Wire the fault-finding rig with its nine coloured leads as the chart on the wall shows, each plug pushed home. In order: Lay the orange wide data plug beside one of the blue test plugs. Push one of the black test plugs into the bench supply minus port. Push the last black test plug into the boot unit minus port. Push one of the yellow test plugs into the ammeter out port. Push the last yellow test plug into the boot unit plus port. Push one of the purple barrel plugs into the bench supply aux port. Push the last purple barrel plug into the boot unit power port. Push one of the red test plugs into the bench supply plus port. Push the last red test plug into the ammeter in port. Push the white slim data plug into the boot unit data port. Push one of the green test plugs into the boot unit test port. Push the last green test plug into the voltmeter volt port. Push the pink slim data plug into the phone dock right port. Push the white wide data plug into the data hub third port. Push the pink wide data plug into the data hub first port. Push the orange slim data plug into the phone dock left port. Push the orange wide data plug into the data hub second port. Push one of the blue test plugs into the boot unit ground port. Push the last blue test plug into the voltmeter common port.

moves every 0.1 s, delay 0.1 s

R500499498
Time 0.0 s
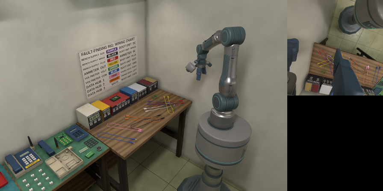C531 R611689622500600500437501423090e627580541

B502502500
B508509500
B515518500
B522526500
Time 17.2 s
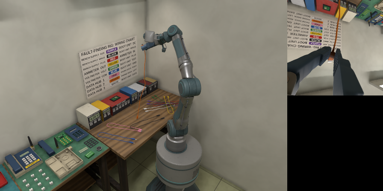C531 R496613594420549535450477416013e564641501

hold
hold
hold
hold
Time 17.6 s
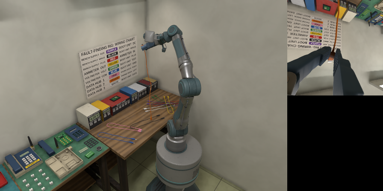C531 R496613594420549535450477416013e564641501

hold
hold
hold
hold
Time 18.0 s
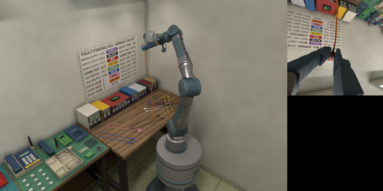C531 R496613594420549535450477416013e564641501

hold
hold
hold
hold
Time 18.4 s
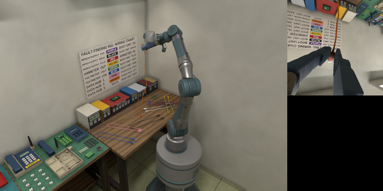C531 R496613594420549535450477416013e564641501

hold
hold
hold
hold
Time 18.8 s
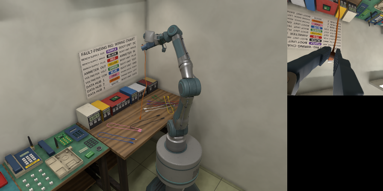C531 R496613594420549535450477416013e564641501

hold
hold
hold
hold
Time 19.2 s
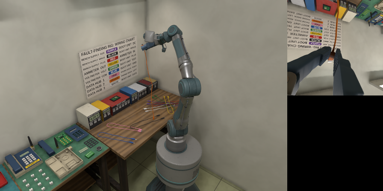C531 R496613594420549535450477416013e564641501

hold
hold
hold
hold
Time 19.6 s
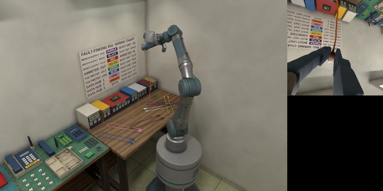C531 R496613594420549535450477416013e564641501

hold
hold
hold
hold
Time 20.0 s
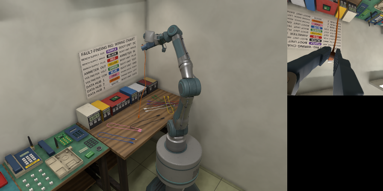C531 R496613594420549535450477416013e564641501

hold
hold
hold
hold
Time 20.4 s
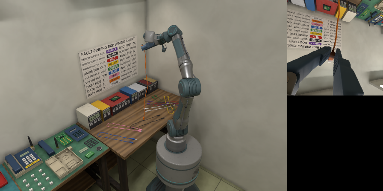C531 R496613594420549535450477416013e564641501

hold
hold
hold
hold
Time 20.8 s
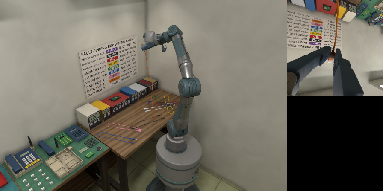C531 R496613594420549535450477416013e564641501

hold
hold
hold
hold
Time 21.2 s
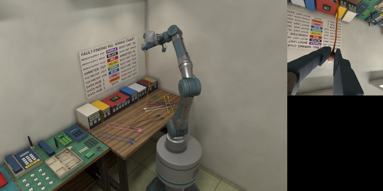C531 R496613594420549535450477416013e564641501

hold
hold
hold
hold
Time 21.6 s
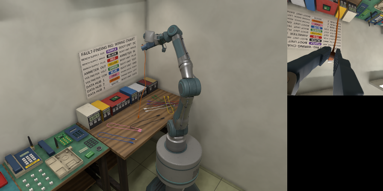C531 R496613594420549535450477416013e564641501

hold
hold
hold
hold
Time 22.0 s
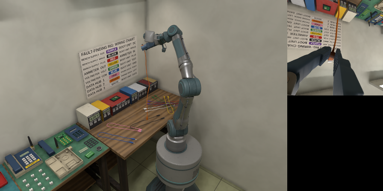C531 R496613594420549535450477416013e564641501

hold
hold
hold
hold
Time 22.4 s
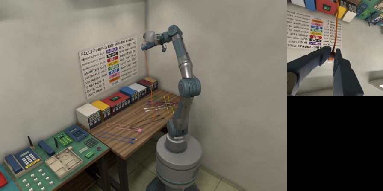C531 R496613594420549535450477416013e564641501

hold
hold
hold
hold
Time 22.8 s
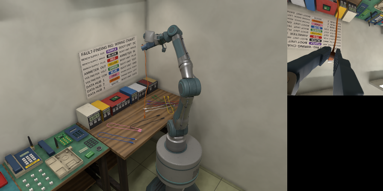C531 R496613594420549535450477416013e564641501

hold
hold
hold
hold
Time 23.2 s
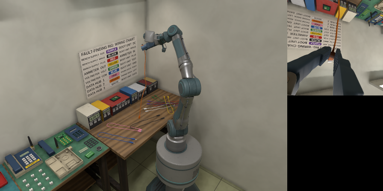C531 R496613594420549535450477416013e564641501

hold
hold
hold
hold
